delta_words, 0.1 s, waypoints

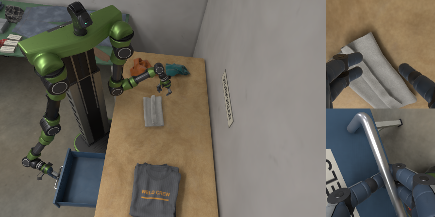R -552 1743 557, 67 69 -27, -63 72 28, 0, tips 0 3 139, 12 6 145, -12 5 145. L 159 1499 1189, 0 100 0, 83 0 -56, 50, tips 0 34 145, 12 -33 146, -12 -33 147. Base. Camera 2432, 8 82 57, 99 -10 0

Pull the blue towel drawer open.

R left 12 up 3 away 1 tipaway 1 cw 1 tipleft 1 open 1t500513491i500483491m500482491 L down 1 cw 1 open 1t500499500i500500500m500501500 B500500499
